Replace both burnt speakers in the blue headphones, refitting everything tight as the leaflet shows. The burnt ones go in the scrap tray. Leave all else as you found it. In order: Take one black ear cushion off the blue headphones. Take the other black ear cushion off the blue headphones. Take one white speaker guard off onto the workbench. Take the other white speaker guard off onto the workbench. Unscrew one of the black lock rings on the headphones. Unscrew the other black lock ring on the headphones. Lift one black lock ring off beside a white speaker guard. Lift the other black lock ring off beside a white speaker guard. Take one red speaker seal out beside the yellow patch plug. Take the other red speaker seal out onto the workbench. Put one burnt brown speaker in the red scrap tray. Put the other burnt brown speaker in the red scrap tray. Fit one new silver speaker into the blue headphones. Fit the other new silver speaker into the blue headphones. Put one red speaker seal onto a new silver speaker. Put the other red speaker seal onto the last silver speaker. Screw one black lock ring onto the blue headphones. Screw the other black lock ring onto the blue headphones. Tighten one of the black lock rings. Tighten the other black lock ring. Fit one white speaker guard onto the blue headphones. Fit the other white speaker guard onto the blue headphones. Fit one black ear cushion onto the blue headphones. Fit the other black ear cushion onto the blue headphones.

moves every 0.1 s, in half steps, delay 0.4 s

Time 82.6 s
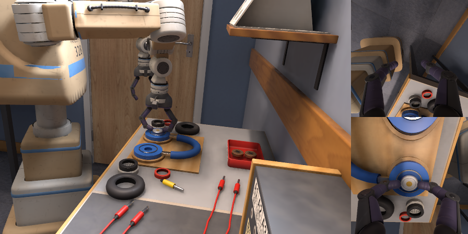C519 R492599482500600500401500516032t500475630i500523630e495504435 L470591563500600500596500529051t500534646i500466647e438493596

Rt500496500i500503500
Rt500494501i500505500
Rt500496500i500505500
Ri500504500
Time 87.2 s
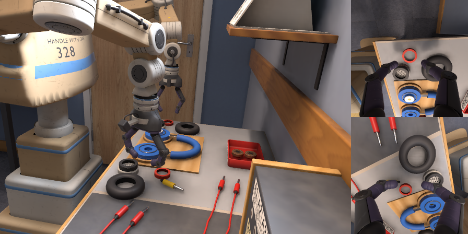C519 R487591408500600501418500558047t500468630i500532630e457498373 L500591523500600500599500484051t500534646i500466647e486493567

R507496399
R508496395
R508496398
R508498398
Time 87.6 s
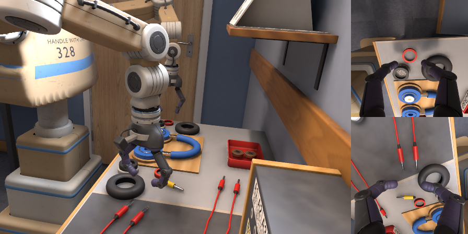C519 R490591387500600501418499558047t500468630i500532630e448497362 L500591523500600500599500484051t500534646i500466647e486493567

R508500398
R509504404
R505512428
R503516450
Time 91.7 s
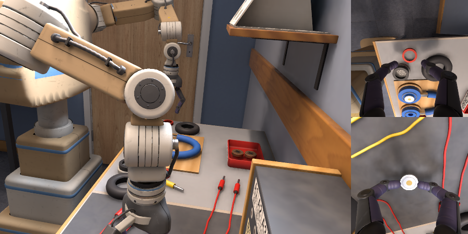C519 R495605344500600500418500558032t500474630i500523630e447511359 L500591523500600500599500484051t500534646i500466647e486493567

R489448575500490500500
R490472598499486501500
R490486606499486501500
R490494612501488501500e519488518
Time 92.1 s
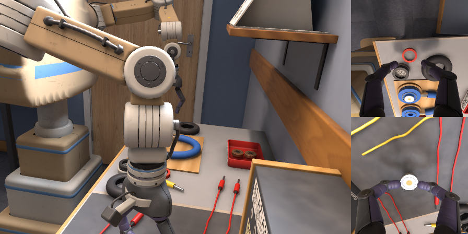C519 R495595346501600500418500558032t500475630i500524631e445506358 L500591523500600500599500484051t500534646i500466647e486493567

R490498612503488500500e525486526
R489498611501488501500e531486532
R488498612501486501500
R490496609501488501500
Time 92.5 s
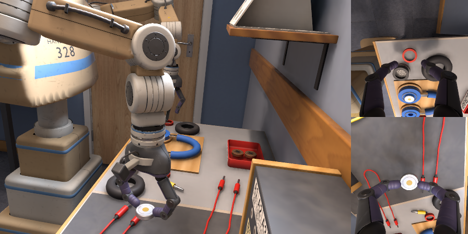C519 R493590365501600499413501550032t500475630i500524631e443501356 L500591523500600500599500484051t500534646i500466647e486493567

R490496606501488501500
R489498608501488501500
R489498611503486500500e542488567
R489498608501488499500e539482570
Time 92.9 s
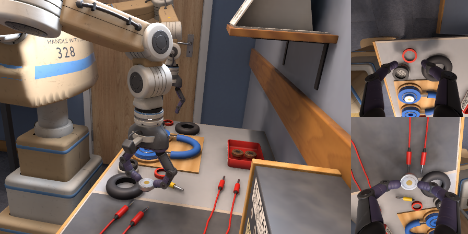C519 R491590388500600499409501542032t500475630i500524631e448499362 L500591523500600500599500484051t500534646i500466647e486493567

R490496606500488500500
R490496609500486500500
R490498606501486501500
R490500606503488500500
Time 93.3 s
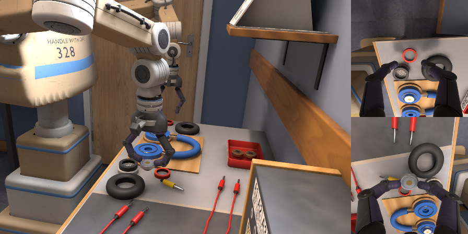C519 R489591410500600500406500534032t500475630i500524631e456498373 L500591523500600500599500484051t500534646i500466647e486493567

R490502601501488499500
R491510579501488499500
R492516558500488500500
R497510527
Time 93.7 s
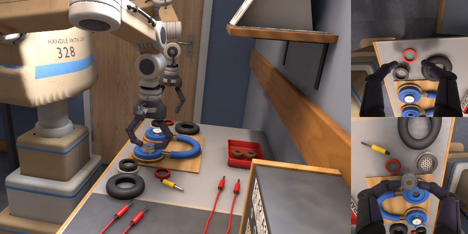C519 R488591433500600500403500525032t500475630i500524631e464497389 L500591523500600500599500484051t500534646i500466647e486493567

R497502509501496499500
hold
hold
hold
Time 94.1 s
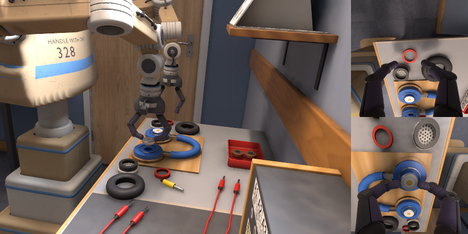C519 R486593449500600499401500517032t500475630i500524631e467500404 L500591523500600500599500484051t500534646i500466647e486493567

hold
hold
R498498496
R498498493
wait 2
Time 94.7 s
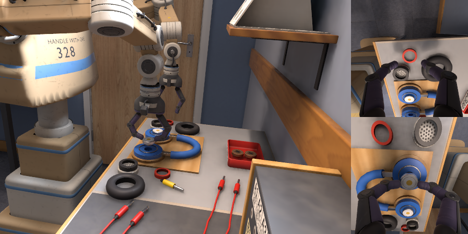C519 R487593449500600500401500516032t500475630i500524631e467500405 L500591523500600500599500484051t500534646i500466647e486493567

hold
hold
R499498499
hold
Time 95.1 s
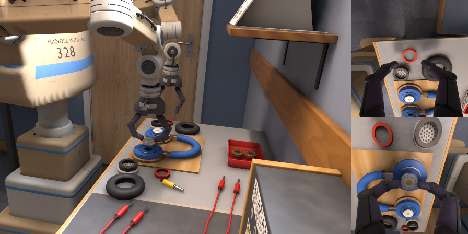C519 R487593448500600500401500516032t500475630i500524631e467500404 L500591523500600500599500484051t500534646i500466647e486493567

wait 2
R496506502
R496512502
R496512502
R497510500
R497508500
R499508499
hold
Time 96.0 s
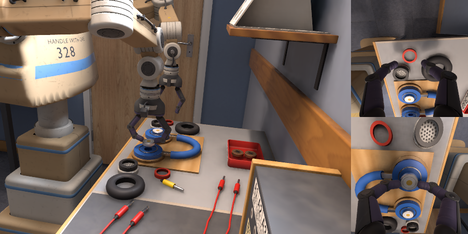C519 R487595449500600500401500516032t500475630i500524631e467502404 L500591523500600500599500484051t500534646i500466647e486493567

hold
hold
R499504499
R499510499
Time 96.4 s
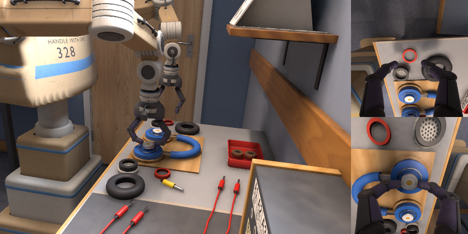C519 R487597449500600500401500516032t500475630i500524631e467503405 L500591523500600500599500484051t500534646i500466647e486493567

hold
R496500499
hold
hold
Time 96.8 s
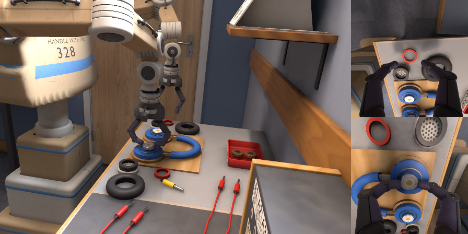C519 R487598449500600500401500516032t500475630i500524631e468504405 L500591523500600500599500484051t500534646i500466647e486493567

Rt500504499i500493497
Rt500501499i500498499
Rt500499500i500501500
Rt500497500i500504500
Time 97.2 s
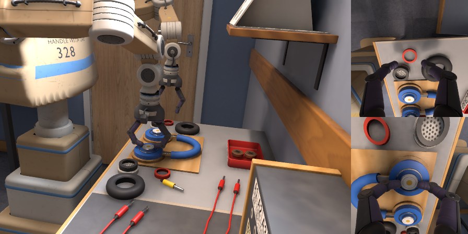C519 R487599449500600500401500516032t500475630i500524631e468504405 L500591523500600500599500484051t500534646i500466647e486493567

Rt500494500i500506500
Rt500495500i500506500
Rt500498500
hold
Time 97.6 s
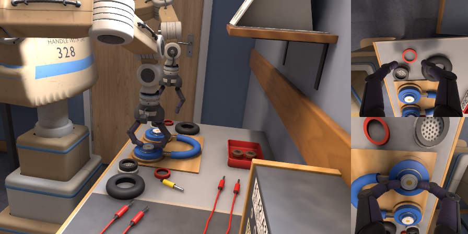C519 R487599449500600500401500516033t500474630i500524630e468504405 L500591523500600500599500484051t500534646i500466647e486493567

hold
hold
R499488499
R499476499
R499462499
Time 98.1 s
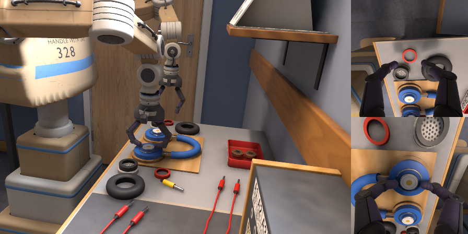C519 R487599449500600500401500516044t500470630i500530631e468504405 L500591523500600500599500484051t500534646i500466647e486493567

R497454500
R496464499
hold
R499496499
hold
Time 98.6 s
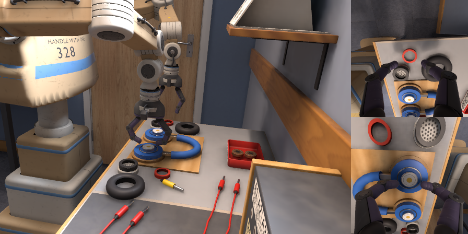C519 R487595449500600500401500516044t500470630i500530631e467502404 L500591523500600500599500484051t500534646i500466647e486493567

hold
hold
Rt500498502i500502502
Rt500490510i500511510
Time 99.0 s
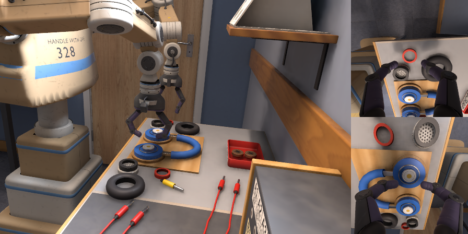C519 R487591449500600500401500516044t500470630i500530631e467499404 L500591523500600500599500484051t500534646i500466647e486493567

Rt500475516i500527516
Rt500465514i500533514
Rt500468506i500528507
Rt500480500i500519501
hold
Ri500504499
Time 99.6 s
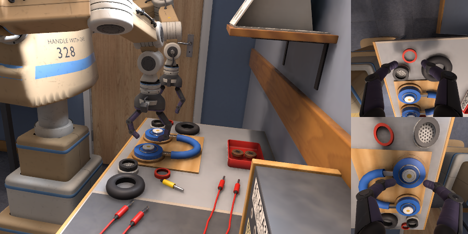C519 R487591449500600500401500516067t500459640i500542641e467499404 L500591523500600500599500484051t500534646i500466647e486493567

hold
R503496489t500512500i500488500 L497500497t500502500i500498500
R512492470 L497506494
R524490448t500511499i500489499 L497508494
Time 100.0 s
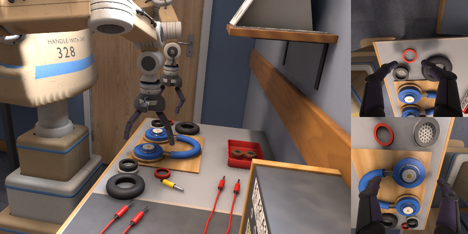C519 R487591449500600500401500516126t500426646i500574647e467499404 L500591523500600500599500484051t500534646i500466647e486493567

R531492430t500507499i500490499e492488459
R536496418t500506500i500489500
R536500418t500505500i500488500
R532508428500502500500t500506500i500488500 L496498499
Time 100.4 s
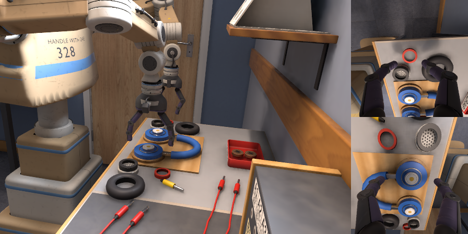C519 R488590445500600500401500516110t500437647i500563647e467499402 L500592523500600500599500484054t500536646i500465646e486493567

R524514446t500507500i500488500
R513514468t500508500i500488500
R504506487t500508500i500495500
Rt500508500i500495500
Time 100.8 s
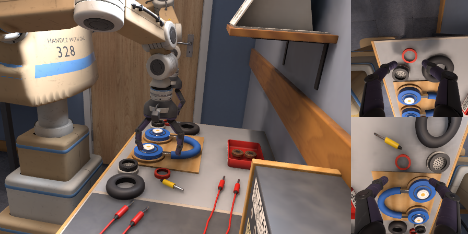C519 R496590429500600500401500516090t500444646i500550647e465497393 L500593523500600500599500484055t500536646i500465646e487494566

Rt500508500i500496500
Rt500508500
Rt500500499i500495500
Rt500503500i500491499
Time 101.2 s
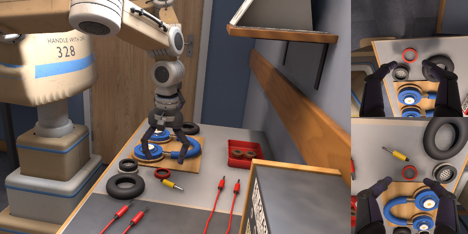C519 R499593423500600500401500517069t500454646i500539647e464499389 L500593523500600500599500484055t500536646i500465646e487494566

Ri500498500
Rt500507500i500495499
Rt500502500i500505500
hold
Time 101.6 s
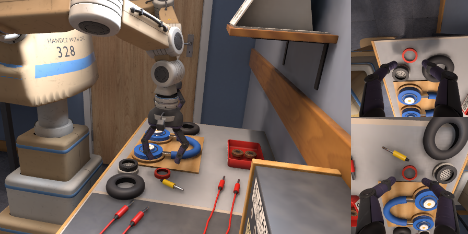C519 R499593423500600500401500517058t500460646i500535647e464499389 L500593523500600500599500484055t500536646i500465646e487494566

Rt500499500
R496496502 L499498499
hold
hold
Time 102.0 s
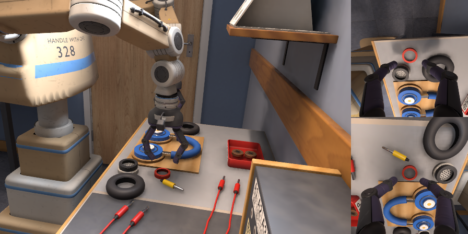C519 R499593423500600500401500517051t500465646i500532646e464499390 L500593523500600500599500484055t500536646i500465646e487494566

R499498499
R499502499 L497500500
R497522500 L497520500
R494544500 L499542501
R496548499 L499548501
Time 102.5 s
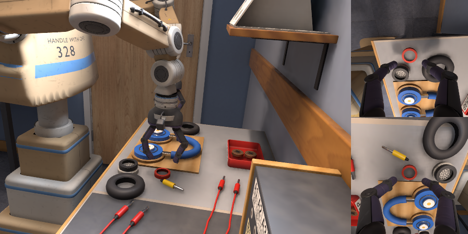C519 R499593424500600500401500516055t500464646i500535646e464499390 L500593522500600500599500484055t500536646i500465646e487494566

R496540499 L499540501
R497520500 L497520500
R496506499 L497506500
hold
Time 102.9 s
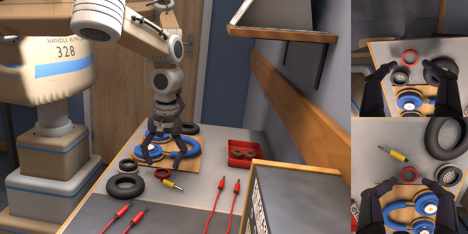C519 R499599424500600500401500516055t500464646i500535646e465502390 L500599523500600500599500484055t500536646i500465646e488497565

Rt500505500i500495500 Lt500495500i500505500
hold
Rt500505500 Lt500494500i500505500
Rt500501500i500499500 Lt500497499
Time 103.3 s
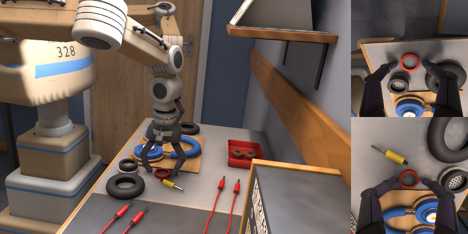C519 R499603424500600500401500516055t500464646i500535646e465506391 L500603523500600500599500484055t500536646i500465646e488501565

Rt500504499i500495499 Lt500495499i500506499
Rt500502500i500498500 Lt500497499i500503499
Rt500503500i500496500 Lt500496499i500505499
Ri500496500
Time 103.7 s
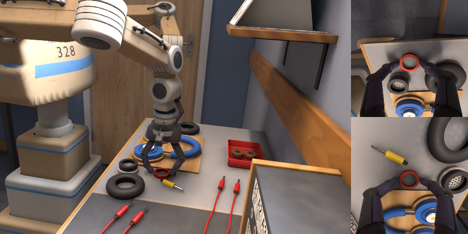C519 R499603424500600500401500516046t500469646i500531646e465506391 L500603523500600500599500484045t500531646i500469647e488501565

Rt500503499i500495499 Lt500497500
Rt500504499 Li500503500
Ri500497500 Li500502500
Rt500502500i500499500
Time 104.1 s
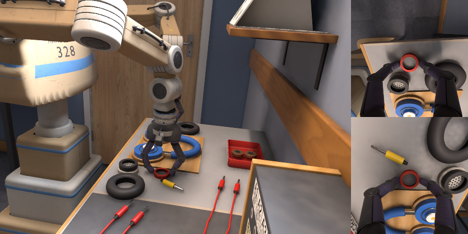C519 R499603423500600500401500517042t500471646i500529646e465506391 L500603523500600500599500484039t500528645i500472646e488501565

hold
hold
R499494499 L499494499i500500501
R499486499 L499486499
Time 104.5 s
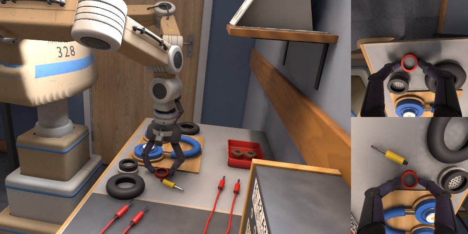C519 R499603423500600500401500517036t500474645i500526646e465506391 L500603523500600500599500484036t500526646i500474646e488501565

R497456500t500500501 L497456500
R496430504 L496428496i500501499
R485432527 L489432468t500500501
R473454552t500501499 L483454437
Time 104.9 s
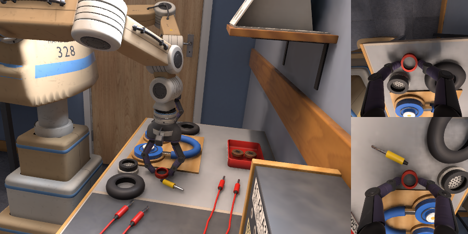C519 R499603423500600500401500517037t500474646i500527646e465506391 L500603523500600500599500484037t500526646i500473647e488501565

R464476568i500500501 L481476416i500501500e509486421
R462490572499500501500 L480490410t500499499
R463498575e511502552 L479496409
R462504572i500499499e510506551 L478498407
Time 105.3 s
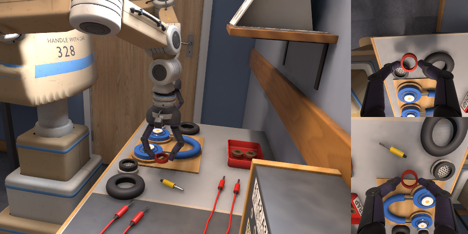C519 R497591427501600500401501517038t500473647i500527646e464499390 L499591518500600500599500484037t500527646i500473646e487494565

R470510555e507508542 L478500410
R480514536 L479502414
R491510516 L484510433
R496502504 L489514456
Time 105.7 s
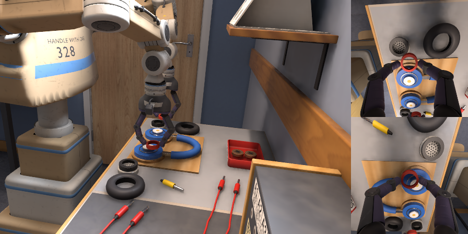C519 R490590442500600499401500517039t500473646i500528647e466498399 L496590500500600500599500484038t500527646i500472647e489492548

L494510478
hold
hold
hold
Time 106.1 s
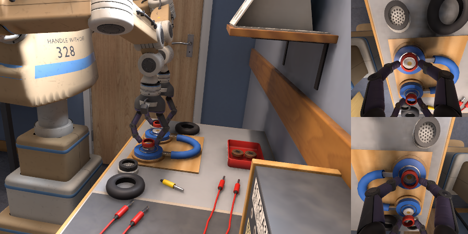C519 R487592449500600499401500517038t500473646i500528646e467499405 L492591484500600500599501484038t500527646i500472647e487495532

hold
R499502499 L499502499
R499506499 L498506496
R499506499 L497508497
